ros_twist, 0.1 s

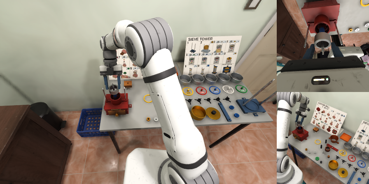R 449 335 206, -48 -7 -87, 14 -99 0, 56. Base. Camera 0 157 731, 63 5 -78, 8 -100 0

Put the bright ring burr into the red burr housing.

twist: {linear: {x: 0.002, y: 0.001, z: -0.106}, angular: {x: 0.00, y: 0.00, z: 0.00}}
gripper: {position: 0.045}
cmd_vel: {linear: {x: 0.000, y: 0.000}, angular: {z: 0.00}}
